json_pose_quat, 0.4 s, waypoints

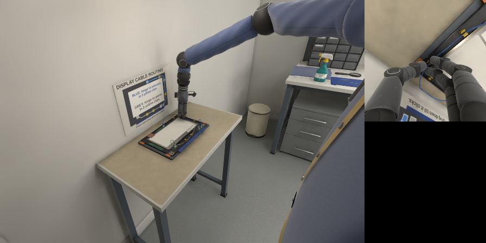R 948 -424 860, 13 2 -99, -74 67 -8, 1, tips 0 -8 175, 15 21 178, -15 10 177. Base. Camera 164 330 1468, 61 -59 -52, -72 -70 -5
{"arm": {"position": [0.948, -0.424, 0.860], "rotation": [0.064, -0.404, 0.912, -0.018], "gripper": 0.001, "thumb": [0.000, -0.008, 0.175], "index": [0.015, 0.021, 0.178], "middle": [-0.015, 0.010, 0.177]}, "base": [0.000, 0.000, 0.000]}

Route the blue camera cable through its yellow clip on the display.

{"arm": {"position": [0.948, -0.424, 0.858], "rotation": [0.069, -0.404, 0.912, -0.018], "gripper": 0.000, "middle": [-0.015, 0.008, 0.177]}}
